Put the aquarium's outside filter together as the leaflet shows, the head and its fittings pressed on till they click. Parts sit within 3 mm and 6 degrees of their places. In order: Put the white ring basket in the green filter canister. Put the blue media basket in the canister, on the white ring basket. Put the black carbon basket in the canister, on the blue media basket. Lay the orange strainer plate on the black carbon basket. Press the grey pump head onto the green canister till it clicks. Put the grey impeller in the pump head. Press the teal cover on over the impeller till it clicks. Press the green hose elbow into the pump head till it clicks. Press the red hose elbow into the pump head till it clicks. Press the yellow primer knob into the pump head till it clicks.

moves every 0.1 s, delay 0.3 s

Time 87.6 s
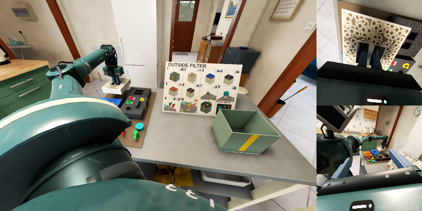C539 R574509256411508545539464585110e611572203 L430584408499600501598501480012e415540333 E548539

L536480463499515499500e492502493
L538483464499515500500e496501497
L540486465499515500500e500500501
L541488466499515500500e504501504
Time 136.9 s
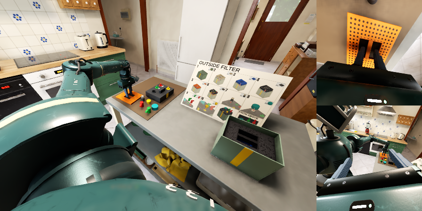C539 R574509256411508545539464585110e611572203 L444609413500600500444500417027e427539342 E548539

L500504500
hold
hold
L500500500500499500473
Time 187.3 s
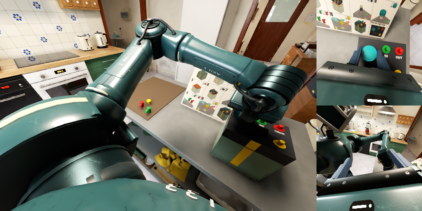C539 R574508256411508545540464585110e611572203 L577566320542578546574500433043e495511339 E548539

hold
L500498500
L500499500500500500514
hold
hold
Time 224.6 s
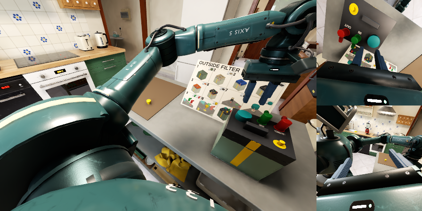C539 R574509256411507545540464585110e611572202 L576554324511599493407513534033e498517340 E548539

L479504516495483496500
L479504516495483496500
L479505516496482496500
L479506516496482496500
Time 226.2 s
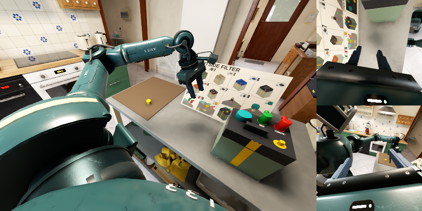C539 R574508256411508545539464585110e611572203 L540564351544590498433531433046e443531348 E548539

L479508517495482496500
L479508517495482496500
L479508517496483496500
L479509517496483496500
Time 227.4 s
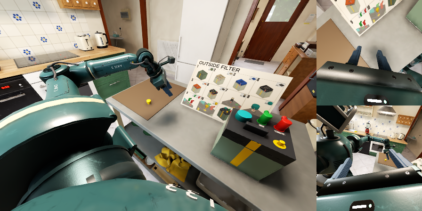C539 R574509256411508545539464585110e611572202 L512575373554581521508520402046e414541333 E548539

L479511517496482496500
L479512517496482495500
L477514518495483496500e490504488
L474517520495483496500e491506489
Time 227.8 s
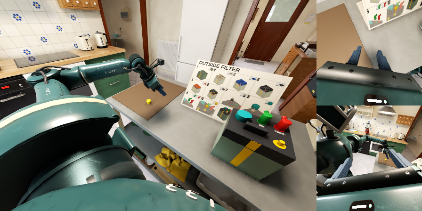C539 R574509256411508545539464585110e611572202 L503580380552580530534513407046e409542328 E548539

L471520522496483496500
L470527523497486496500
L470532522497489497500
L479530515498493499500
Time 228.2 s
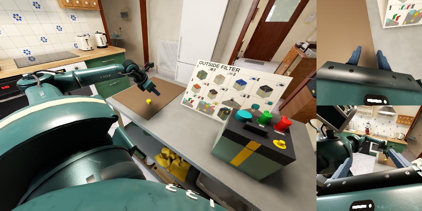C539 R574509256411508545539464585110e611572202 L493586387549579537555505417046e406543324 E548539

L489524508499496500500
L496513503
L499505501
hold
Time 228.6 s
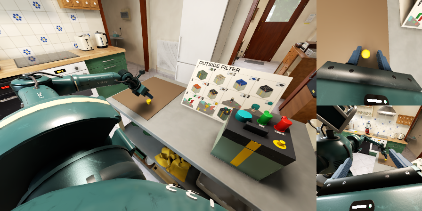C539 R574509256411508545539464585110e611572202 L483599395546578541567500425046e404543322 E548539

hold
hold
L500502500
L500504500
L500506500
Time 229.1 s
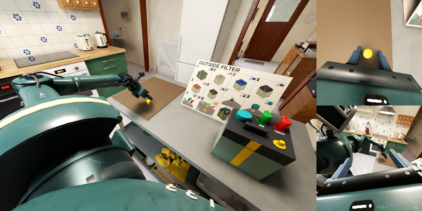C539 R574509256411508545539464585110e611572202 L482601395546578541567500426046e404543322 E548539

L500506500
L500506500
L500506501
L500506501
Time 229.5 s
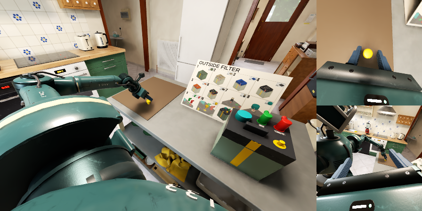C539 R574509256411508545539464585110e611572202 L482603395546578541567500425046e404543322 E548539

L500506500
L500505499
L500505500
L500506500
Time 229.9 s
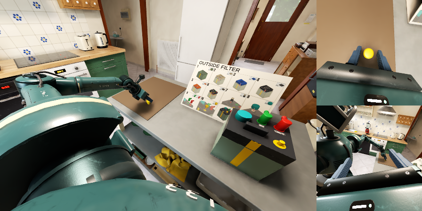C539 R574509256411508545539464585110e611572202 L482605396546578541567500425046e404543323 E548539

L500507500
L500506500
hold
hold
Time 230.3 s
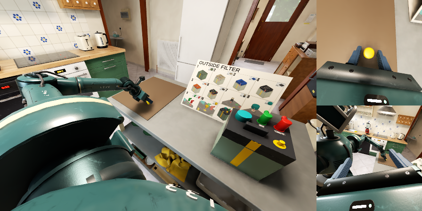C539 R574509256411508545539464585110e611572202 L482608396546578541567500425046e405543324 E548539

L500500500500500500460
L500500500500500500460
L500500500500500500460
hold
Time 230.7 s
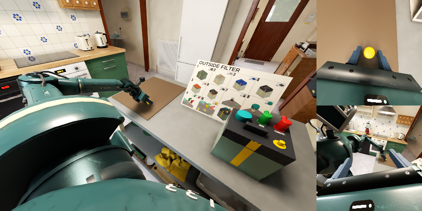C539 R574509256411508545539464585110e611572202 L482609396546578541567500425041e405543324 E548539

hold
hold
L501490500
L503480498
L511472489e496504494
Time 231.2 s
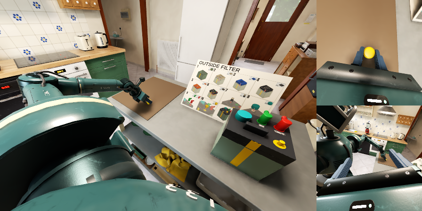C539 R574509256411508545539464585110e611572202 L482609396546578541567500425030e405543324 E548539

L520470479
L527470472
L531471469
L534472467
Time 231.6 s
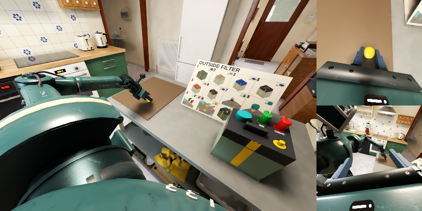C539 R574509256411508545539464585110e611572202 L486600393546578542567500426030e404544322 E548539

L534474467
L534476466
L534476466
L534477466
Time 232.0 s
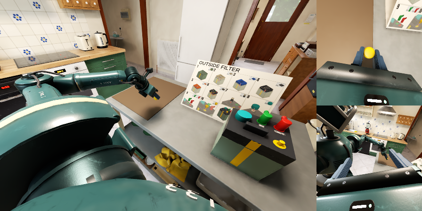C539 R574509256411508545539464585110e611572202 L499587379546578542567500426030e407543326 E548539

L534477466
L535478466
L535478465
L535479465e543481523
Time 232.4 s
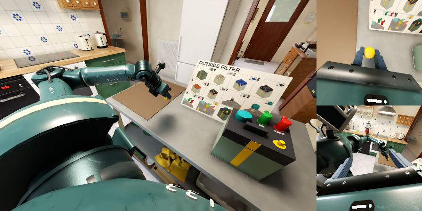C539 R574509256411508545539464585110e611572202 L514577365546578542567500426030e416540335 E548539

L535479466e546478521
L535479466
L535481465
L536482465500500500500
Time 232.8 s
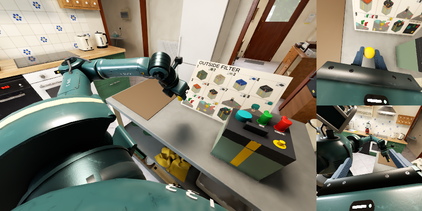C539 R574508256411508545539464585110e611572203 L529567350546578542567500426030e434532345 E548539

L536482465
L536482464e557476498
L537483464500500500500e557475492
L537485464e555477488
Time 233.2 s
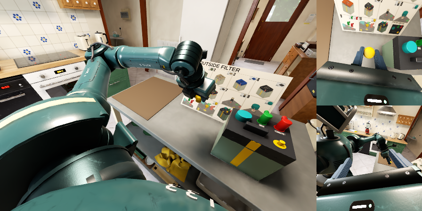C539 R574509256411508545539464585110e611572202 L545559335546578542567500426030e458524350 E548539

L537487463
L537488463
L538491463
L539495463500500500500
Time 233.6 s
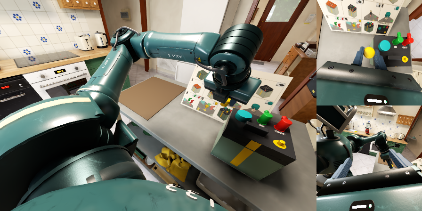C539 R574509256411508545539464585110e611572203 L559553322546578542567500426030e477516347 E548539

L538502463
L533514466
L527524473
L517527484e520508487
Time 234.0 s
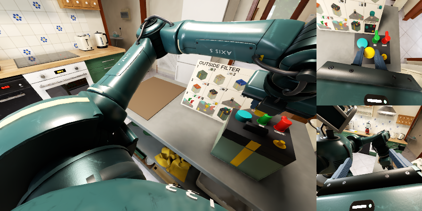C539 R574509256411508545539464585110e611572202 L578549304545578542568501426030e504510333 E548539

L507524493
L501514498
hold
L500500500
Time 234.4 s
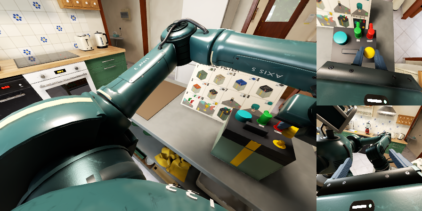C539 R574509256411508545539464585110e611572203 L587558294546578543568501426030e514513327 E548539

hold
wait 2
L501503501
L502506501
L502508501
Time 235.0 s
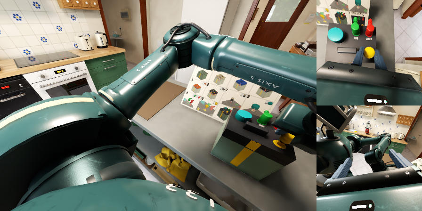C539 R574509256411508545539464585110e611572202 L588560294546578542567500426030e514514327 E548539

L501507500
L500505500
hold
hold
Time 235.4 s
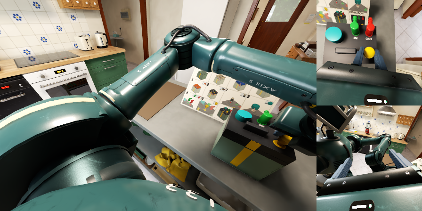C539 R574509256411508545539464585110e611572203 L588563294546578542567500426030e515515328 E548539

hold
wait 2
L500503500
L500507500
L500510500
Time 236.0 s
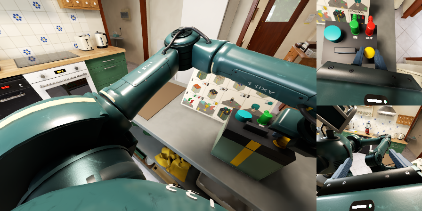C539 R574509256411508545539464585110e611572203 L588564294546578542567500426030e515516328 E548539

L500510500
L500513500
L500518499
L499521499
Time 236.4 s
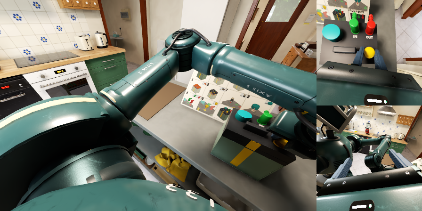C539 R574508256411508545539464585110e612572203 L589565294547577543568500426030e515517328 E548539

L500523500
hold
hold
hold
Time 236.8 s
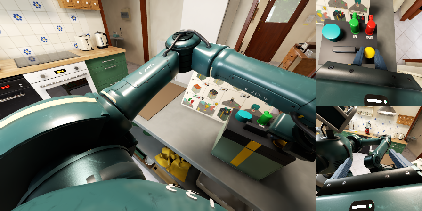C539 R574509256411508545539464585110e612573203 L589566294549575544568499426030e516517328 E548539

L499517500
L499511500
L499504499
L499499499
L499498499
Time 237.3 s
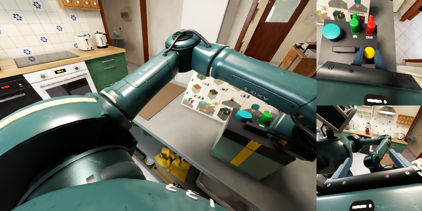C539 R574509256411508545539464585110e611572203 L589566294548576544568500426030e516517328 E548539

hold
hold
hold
L500500500500500500500
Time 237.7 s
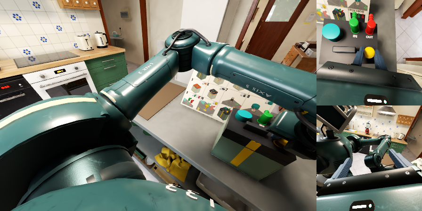C539 R574508256411507545540464585110e611572202 L588565294546578542568500426030e515517328 E548539

hold
hold
hold
L500500500500500500511
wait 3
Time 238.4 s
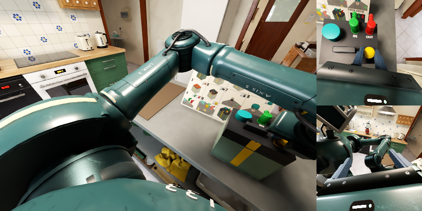C539 R574508256411508545539464585110e611572203 L588566294546578542567500426030e515517328 E548539

L499500500
L499492500
L500480499
L497468499
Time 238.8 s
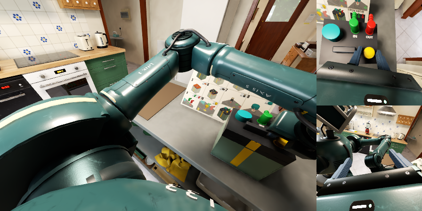C539 R574509256411508545539464585110e611572203 L588566294546578542568500426041e515517328 E548539

L492459499500500501500
L484456499
L476458497500500500529
L470463496
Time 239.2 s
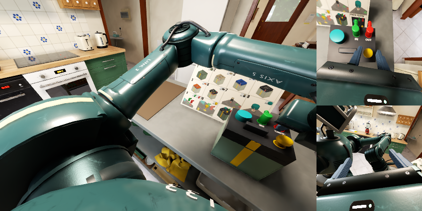C539 R574509256411507545539464585110e611572203 L587556293546578542567500426041e514513327 E548539

L467468496e477477501
L471476497e475474499
L478484497e481480498
L488492499
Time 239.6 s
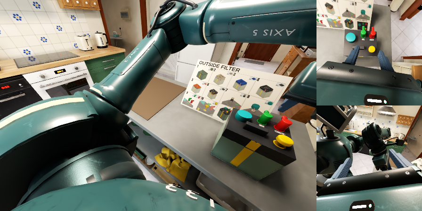C539 R574508256411507545539464585110e611572202 L574536292546578542567500426064e504502328 E548539

L496498500
hold
hold
L500500500
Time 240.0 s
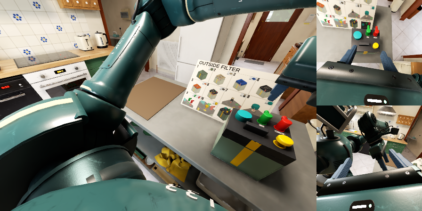C539 R574508256411508545539464585110e611572202 L568532291546578542567500426070e499497328 E548539

hold
hold
hold
hold
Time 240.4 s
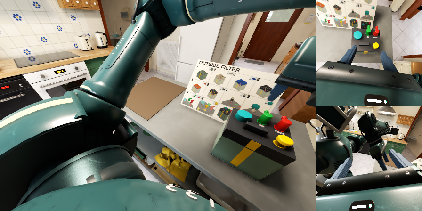C539 R574508256411508545539464585110e611572203 L568532291546578542567500426070e499497328 E548539

hold
hold
hold
hold
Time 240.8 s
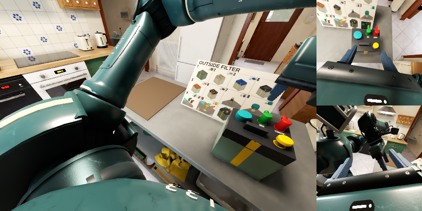C539 R574508256411508545539464585110e611572203 L568532291546578542567500426070e499497328 E548539

done
